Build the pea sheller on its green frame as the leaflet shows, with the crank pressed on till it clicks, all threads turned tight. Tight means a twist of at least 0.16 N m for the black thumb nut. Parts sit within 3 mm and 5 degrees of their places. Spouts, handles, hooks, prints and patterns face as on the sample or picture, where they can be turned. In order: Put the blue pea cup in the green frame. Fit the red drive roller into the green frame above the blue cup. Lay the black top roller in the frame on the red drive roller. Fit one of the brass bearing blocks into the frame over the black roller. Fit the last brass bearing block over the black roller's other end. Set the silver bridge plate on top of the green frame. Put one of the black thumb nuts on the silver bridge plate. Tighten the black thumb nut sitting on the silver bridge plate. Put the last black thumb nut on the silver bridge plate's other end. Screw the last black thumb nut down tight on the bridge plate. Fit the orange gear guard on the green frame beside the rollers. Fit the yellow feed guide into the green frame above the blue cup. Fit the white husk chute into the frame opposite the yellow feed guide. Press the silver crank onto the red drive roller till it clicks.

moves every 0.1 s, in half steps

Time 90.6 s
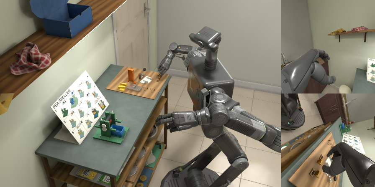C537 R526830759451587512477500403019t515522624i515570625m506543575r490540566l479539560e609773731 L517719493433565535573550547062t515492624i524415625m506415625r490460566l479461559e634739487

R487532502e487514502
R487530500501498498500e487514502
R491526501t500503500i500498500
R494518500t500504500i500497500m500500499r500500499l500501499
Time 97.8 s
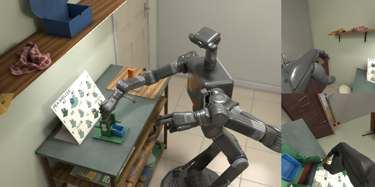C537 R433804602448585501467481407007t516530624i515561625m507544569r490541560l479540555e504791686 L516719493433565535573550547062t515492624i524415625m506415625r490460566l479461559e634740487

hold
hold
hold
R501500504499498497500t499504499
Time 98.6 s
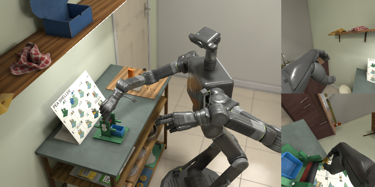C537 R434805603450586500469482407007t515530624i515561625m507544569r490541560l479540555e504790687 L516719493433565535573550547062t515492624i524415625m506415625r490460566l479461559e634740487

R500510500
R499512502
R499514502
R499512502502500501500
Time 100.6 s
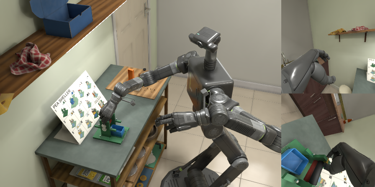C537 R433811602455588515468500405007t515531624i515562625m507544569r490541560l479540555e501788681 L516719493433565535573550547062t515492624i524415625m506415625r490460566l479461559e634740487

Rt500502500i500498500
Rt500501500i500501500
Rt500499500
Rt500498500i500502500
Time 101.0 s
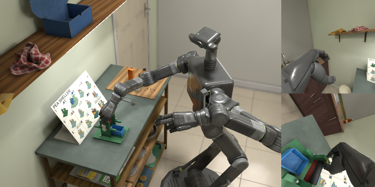C537 R433811602455588515468500405008t515530624i515563625m507544569r490541560l479540555e501788681 L516719493433565535573550547062t515492624i524415625m506415625r490460566l479461559e634740487

Rt500497500i500502500
Rt500497500i500503500
hold
Rt501500500
Rt500501500
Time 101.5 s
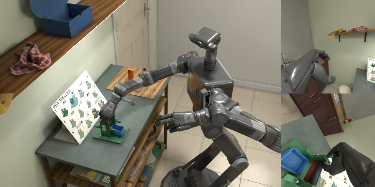C537 R433811602455588515468500405013t515527624i515566625m507544569r490541560l479540555e501788681 L516719493433565535573550547062t515492624i524415625m506415625r490460566l479461559e634740487

hold
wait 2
R501492503
R502480501
R507460504t500496500i499505500m500500502r500500502l500500501
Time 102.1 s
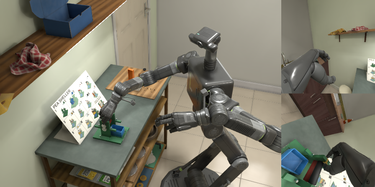C537 R434810602455588515468500405012t514528624i515566625m507544569r490541560l479540555e501787681 L516719493433565535573550547062t515492624i524415625m506415625r490460566l479461559e634740487

R514440509l500500502
R525432532t501496500i500504500m500499503l500500503e492472531
R540436562m500500502r500500502
R552450589m499500502l500500502
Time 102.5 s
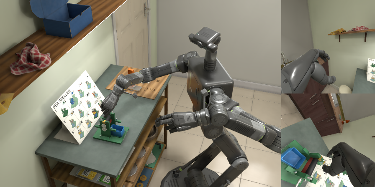C537 R438798607455588515468500405018t515524624i515571625m507543572r490541563l479540557e500783686 L516719492433565535573550547062t515492624i524415625m506415625r490460566l479461559e634740487

R558462602t500499500m499500502r500500502
R560476605500500500500m500500502r500500502l500500501
R559484606
R558490608r500499501l500499501
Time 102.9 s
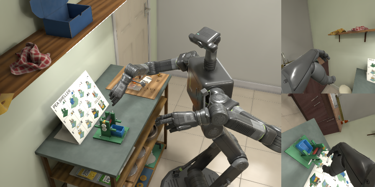C537 R450792627454588515468499405019t515523624i515571626m506543574r490541565l478540559e508782705 L516719493433565535573550547062t515492624i524415625m506415625r490460566l479461559e634740487

R558492608e574474607
R558496608501502498500e584462608
R557498612
R557502612
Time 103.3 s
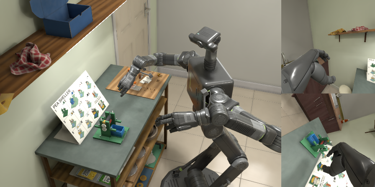C537 R462791648454588515467500405019t515523624i515571626m507543574r490540566l478539560e525776726 L516719493433565535573550547062t515492624i524415625m506415625r490460566l479461559e634740487

R558502610500500500500
R554504603
R548506594502500501500
R546506589e612304531
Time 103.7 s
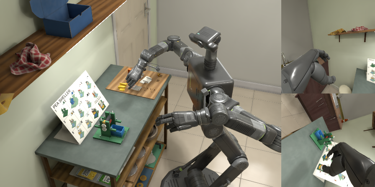C537 R472791666454587515467499405019t515523624i515571626m507543574r490540566l478539560e549751744 L517719493433565535573550547062t515492624i524415625m506415625r490460566l479461559e634740487

R548508594e609308501
R552508604e613346483
R552510608
R551510612500502500500
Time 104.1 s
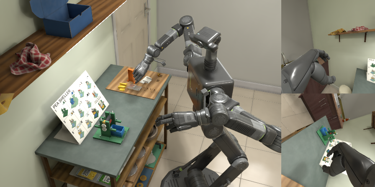C537 R484793687454587516467500406019t515523624i515571626m507543574r490540566l478539560e571720742 L517719493433565535573550547062t515492624i524415625m506415625r490460566l479461559e634740487

R552514610
R554516609
R555520607
R555522607
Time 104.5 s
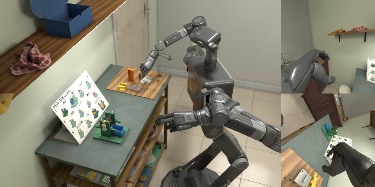C537 R493796706454587516466500406019t515523624i515571626m507543574r490540566l478539560e591724740 L517719493433565535573550547062t515492624i524415625m506415625r490460566l479461559e634740487

R554524603e575540485
R553526605502500501500e565538484
R552528604e551538486
R551530606e540534488
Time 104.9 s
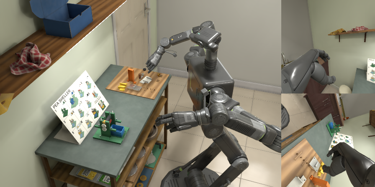C537 R506801729453587516467500406019t515523624i515571626m507543574r490540566l478539560e604731737 L517719493433565535573550547062t515492624i524415625m506415625r490460566l479461559e634740487

R551534606e530536491
R549538605e518532496
R548544603e511536499
R545548598e501538504
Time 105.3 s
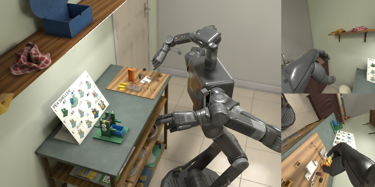C537 R515808747453587516467499406019t515523624i515571626m507543574r490540566l478539560e608738737 L517719493433565535573550547062t515492624i524415625m506415625r490460566l479461559e634740487

R542556594
R536562586
R524564565
R514560545503502499500
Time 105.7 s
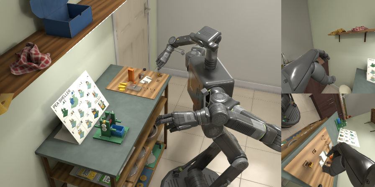C537 R524821766453587516467499406019t515523624i515571626m507543574r490540566l478539560e605746739 L517719493433565535573550547062t515492624i524415625m506415625r490460566l479461559e634739487

R504548525
R501532511
R497516501
hold
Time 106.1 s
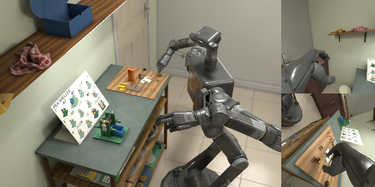C537 R525828770453587517466500406019t515523624i515571626m507543574r490540566l478539560e602750740 L517719493433565535573550547062t515492624i524415625m506415625r490460566l479461559e634739487

R498500499500500500500
R498498499
hold
R496502499
